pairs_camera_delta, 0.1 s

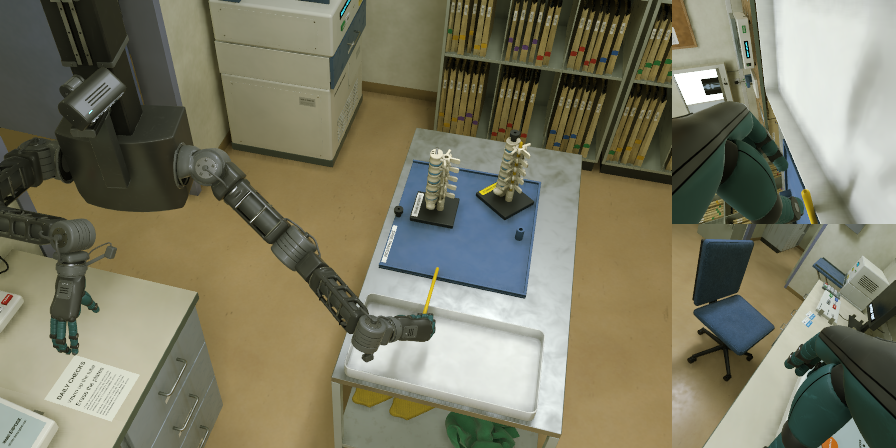R -572 238 1554, 4 71 70, -20 69 -69, 96, tips 15 -12 123, 21 106 124, 4 106 125, -13 107 122. L 230 260 1846, 27 -24 93, -95 -21 22, 18, tips 15 -24 125, 15 -71 126, 7 -44 74, -10 -40 66. Base. Camera 1604, -2 -69 -72

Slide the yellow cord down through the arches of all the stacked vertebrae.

R: position x=+0 y=+0 z=+0 thumb thumb_x=+0 thumb_y=+0 thumb_z=+0 | L: position x=+0 y=+0 z=+0 rotation rx=+0.1 ry=+0.1 rz=-0.2 grip=-1 thumb thumb_x=+0 thumb_y=+0 thumb_z=+0 index index_x=+1 index_y=+0 index_z=+0 middle middle_x=+0 middle_y=+0 middle_z=+0 ring ring_x=+0 ring_y=+0 ring_z=+0 | base forward=+0 left=+0 turn_left=+0.0
